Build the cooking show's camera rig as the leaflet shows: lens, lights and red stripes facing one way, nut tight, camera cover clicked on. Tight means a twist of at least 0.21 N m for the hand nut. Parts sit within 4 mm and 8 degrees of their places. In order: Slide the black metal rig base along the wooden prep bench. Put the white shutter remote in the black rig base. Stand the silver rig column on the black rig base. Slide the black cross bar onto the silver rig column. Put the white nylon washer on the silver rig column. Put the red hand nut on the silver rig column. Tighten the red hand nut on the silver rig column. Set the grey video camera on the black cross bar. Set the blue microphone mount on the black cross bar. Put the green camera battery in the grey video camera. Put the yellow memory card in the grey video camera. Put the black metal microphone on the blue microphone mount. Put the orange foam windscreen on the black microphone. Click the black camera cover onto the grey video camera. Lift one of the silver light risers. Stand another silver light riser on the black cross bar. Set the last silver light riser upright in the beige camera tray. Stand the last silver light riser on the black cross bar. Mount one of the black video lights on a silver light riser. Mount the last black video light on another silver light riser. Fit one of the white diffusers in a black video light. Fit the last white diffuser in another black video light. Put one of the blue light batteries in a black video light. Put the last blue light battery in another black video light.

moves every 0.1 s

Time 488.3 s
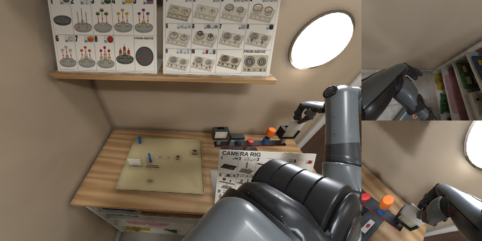C542 R643611369503600504498496600000t517541623i524555624m506554624r486543556e599598275 L409733217542560568581441503096t517513622i529394623m506393625r482393621e466622169 E460542

R500504500
R500505500
R500505500
R500505500
R500505500
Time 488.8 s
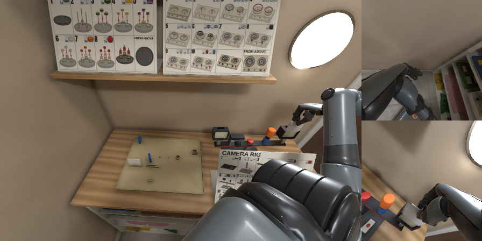C542 R643613369503600504498496600000t517541623i524555624m506554624r486543556e599598275 L409733217542560568581441503096t517513622i529394623m506393625r482393621e466622169 E460542

R500504500
R500504500t505523489i499486494
R500505499
R500505499
R500504500
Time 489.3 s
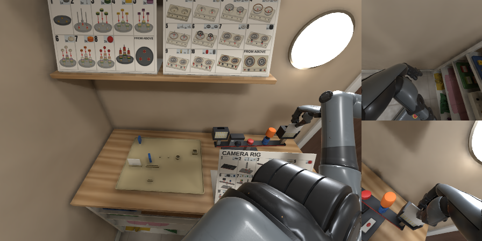C542 R643616369503600504498496600000t517540623i524555624m506554624r486543556e598599274 L409733217542560568581441503096t517513622i529394623m506393625r482393621e466622169 E460542

R500505500
R500505500
R500505500
R500505500
R500505499
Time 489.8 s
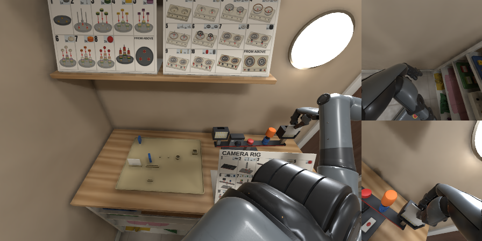C542 R643619369503600504498496600000t517540623i524555624m506554624r486543556e597600274 L409733217542560568581441503096t517513622i529394623m506393625r482393621e466622169 E460542

R500504499
R500504500
R500505500
R500505500
R500504500
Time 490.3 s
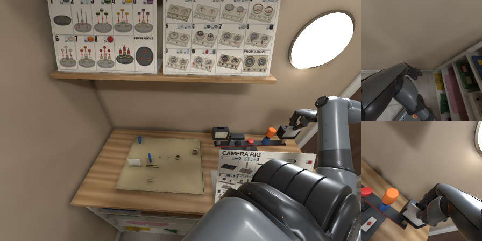C542 R643622369503600504498496600000t517540623i524555624m506554624r486543556e597601273 L409733217542560568581441503096t517513622i529394623m506393625r482393621e466622169 E460542

R500504500
R500505500
R500505500
R500505500
hold
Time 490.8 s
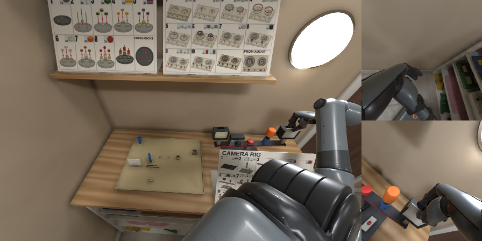C542 R644624369503600504498496600000t517540623i524555624m506554624r486543556e596602273 L409733217542560568581441503096t517513622i529394623m506393625r482393621e466622169 E460542

hold
hold
hold
Rt502512496i499493498m500494498
Rt499500500i500499500m500499500
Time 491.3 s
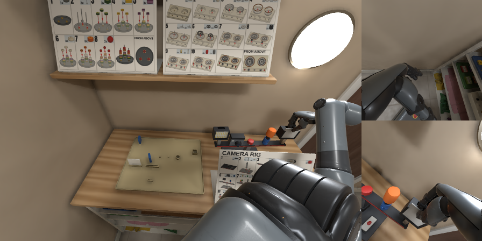C542 R644624369503600504498496600000t517540623i524555625m506554624r486543556e596602273 L409733217542560568581441503096t517513622i529394623m506393625r482393621e466622169 E460542

Rt500499500i500501500m500501500
Rt500499499i500502499m500502499
Rt500499499i500502499m500503499
Rt500498500i500503500m500503500
Rt500494500i501506500m500506500r500498504
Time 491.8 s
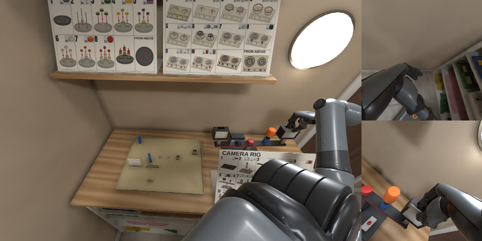C542 R643624369503600504498496600004t517537623i524557624m506557624r486543556e596602273 L409733217542560568581441503096t517513622i529394623m506393625r482393621e466622169 E460542

Rt500494501i501506501m500505501r500497506
Ri500504500r500498507
Rr500499506
R500496500m500501500r500500504
R500488500r500500503
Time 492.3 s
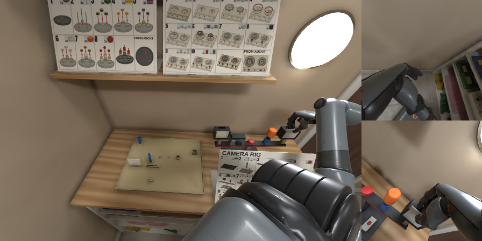C542 R643623369503600504498496600015t517531624i525563624m506562625r487540565e596602273 L409733217542560568581441503096t517513622i529394623m506393625r482393621e466622169 E460542

R495479499
R488473499
R476477499
R460490498500500501500
R450500498499500501500t500498500i500502500m500502500
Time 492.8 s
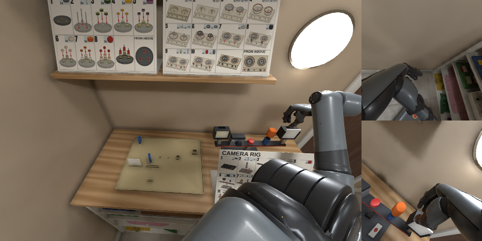C542 R630614369502600504499496600016t517531624i525563624m506563624r487540566e595603271 L409733217542560568581441503096t517513622i529394623m506393625r482393621e466622169 E460542

R447504498
R447505498499501501500
R447505499
R447505499
R448506499499500501500
